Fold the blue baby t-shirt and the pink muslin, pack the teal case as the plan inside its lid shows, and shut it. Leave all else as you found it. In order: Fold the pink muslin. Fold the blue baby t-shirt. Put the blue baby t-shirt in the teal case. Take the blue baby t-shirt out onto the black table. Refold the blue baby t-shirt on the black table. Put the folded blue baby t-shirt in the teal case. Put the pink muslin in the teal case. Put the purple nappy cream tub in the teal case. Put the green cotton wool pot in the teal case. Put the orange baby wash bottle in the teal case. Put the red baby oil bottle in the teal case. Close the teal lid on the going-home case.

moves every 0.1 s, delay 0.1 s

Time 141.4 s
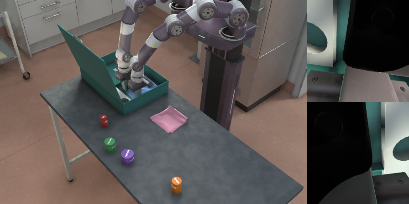C541 R457824646501600501423501437007e476702663 L477823624500600500577500564015e522713632

L499487499504500494522
L500492499504500494500
hold
hold
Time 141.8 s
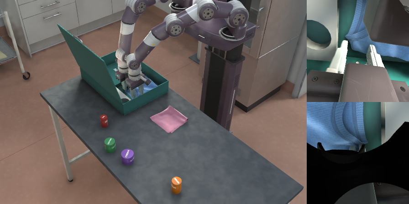C541 R457824646500600501423501437007e476702663 L476819624508600506577490563042e521714630

L501499500501500500500
hold
hold
hold
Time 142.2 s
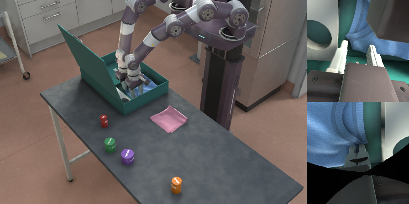C541 R457824646500600501423501437007e476702663 L476819624508599507577489563042e521714630

L502502500500500500489
L503505500
L503508500500500499500
L504510500501500499500
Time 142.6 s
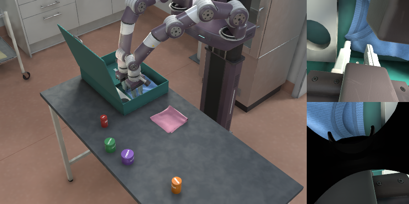C541 R457824646500600501423501437007e476702663 L476821624509599507577489563031e521716630

L503511500
L502512500
L501509500
L500506500
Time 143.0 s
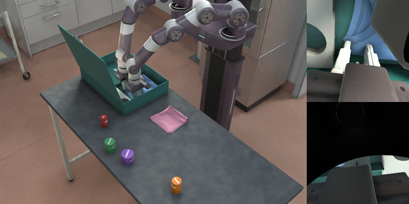C541 R457824646500600501423501437007e476702663 L477825624509599508576488563031e522721629

hold
hold
hold
L501503500500500500494
hold
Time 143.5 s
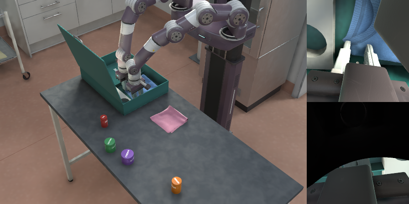C541 R457824646500600501423501437007e476702663 L477826624509599508577488563031e522721629

hold
hold
L501503500499500500494
hold
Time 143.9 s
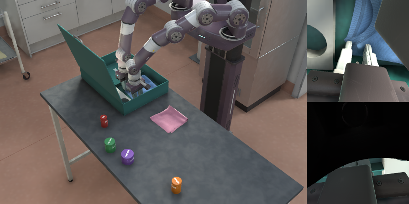C541 R457824646500600501423501437007e476702663 L477826624509599509576487563021e522722629

hold
hold
L502503500500500500494
hold
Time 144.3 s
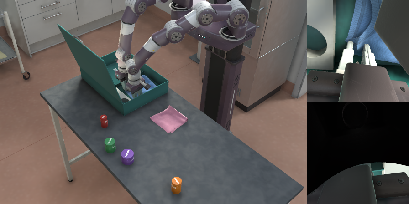C541 R457824646500600501423501437007e476702663 L477825624510599508577487563016e522722629

hold
hold
L501503500499500501494
hold
hold
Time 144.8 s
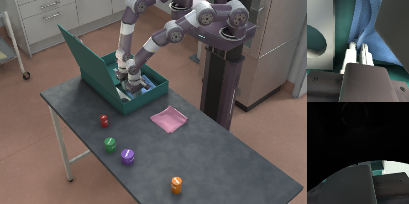C541 R457824646500600501423501437007e476702663 L477825624509599508577488563012e522721629

hold
L501504500500500500495
hold
hold
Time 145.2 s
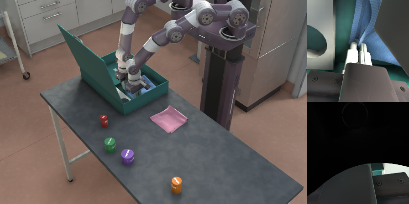C541 R457824646500600501423501437007e476702663 L477825624509599508577487563007e522722629

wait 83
R502494501 L504496501499500501500
R504486503 L506488503498500502500
R506476504499500501495 L507478505497500503500
R509469506 L508468506497500503500
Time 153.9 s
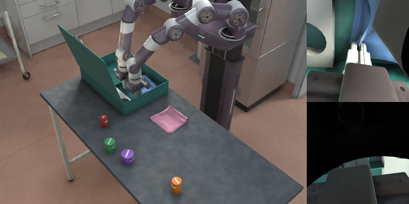C541 R458821647500600500423500437005e476696663 L478823624508599507577490563005e522713630

R510465507500500500500 L510464507498500503500
R508471506 L510471506499500502500
R505485503 L506484503
hold
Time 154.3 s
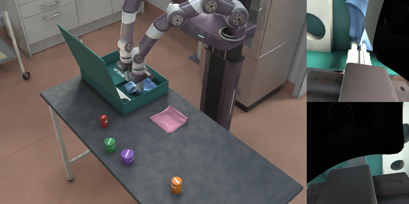C541 R461808650499600500423499437000e478685665 L481810627503600504577495563005e524699632

L500500500500500499500
hold
hold
hold
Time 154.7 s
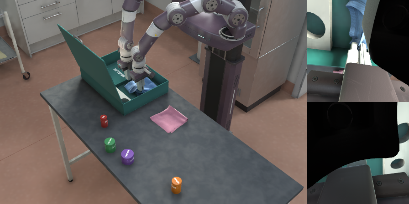C541 R461809649500600500423500437000e478685665 L480810627504600504577494563005e524699632

hold
hold
R500501500500500500509 L499503498
R499502499501500499521 L497507497
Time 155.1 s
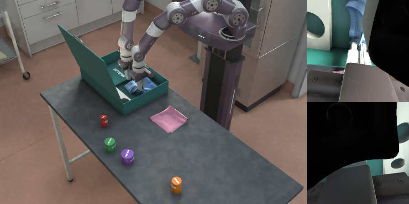C541 R461809649500600500423500437000e478685665 L481810627504600504577494563005e523700632

R499503499502500498500 L496511496
R499503499502500498513 L495514495
R498504500502500498500 L494515495
R498504500502500498506 L494514495499500501500
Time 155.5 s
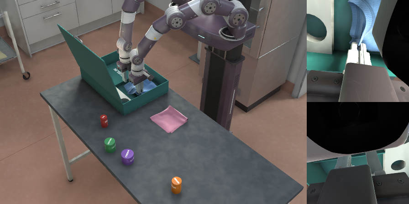C541 R460810649503600503423504437034e477688664 L478815625505600504577494563005e522707631

R499504499501500498500 L496511496
R500503500 L498508497
hold
L501501500
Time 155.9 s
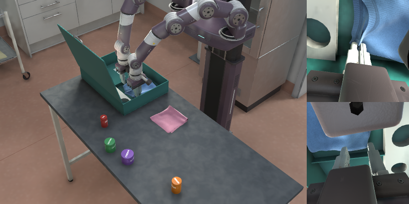C541 R459812649505600504423506437040e476690665 L476820624504600503577495563005e522712631

hold
hold
L501499500
hold
L501499499
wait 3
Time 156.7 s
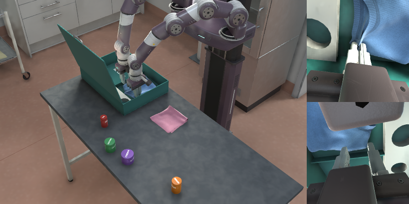C541 R459812649505600504423506437040e476690665 L476820623504600503577495563005e522712631

R501502500501500500496
R501506500501500499500
R502511499501500499500
R501514498501500499500
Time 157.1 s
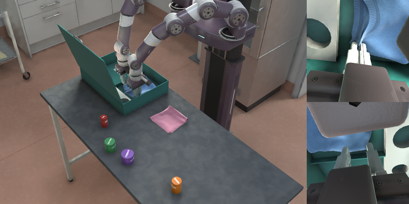C541 R459815649506600505423508437036e476693664 L476820623504600503577495563005e522712631

R501514499501500499500
R501514499
R502514499500500500500
R502514499
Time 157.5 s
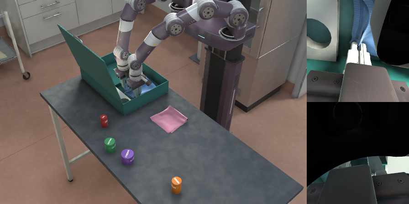C541 R460821648508599507423510437036e476700663 L476820623504600503577495563005e522712631

R501511500500500500500
R501507500
R501504500
hold
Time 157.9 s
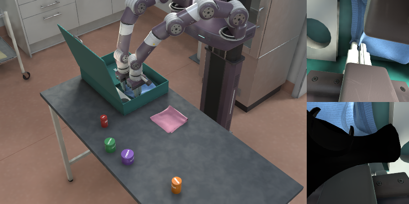C541 R460824648508599507423510437036e476703663 L476820623504600503577495563005e522712631

hold
R501503500500500500493
hold
hold
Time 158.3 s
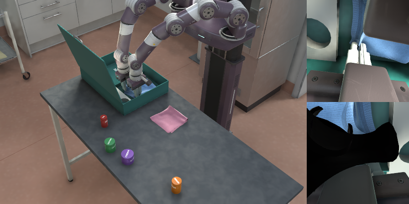C541 R459824648508599507423511437030e476703663 L476820623504600503577495563005e522712630

R501503501
R501503501500500500494
hold
R501504500499500501493
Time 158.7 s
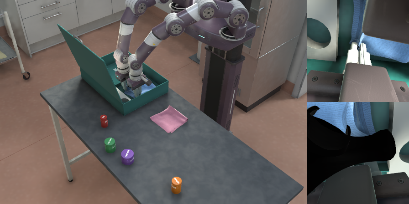C541 R460824648509599507423511437025e476704663 L476820623504600503577495563005e522712630

R501503500499500501500
R501503500499500500492
hold
R501504501500500501495
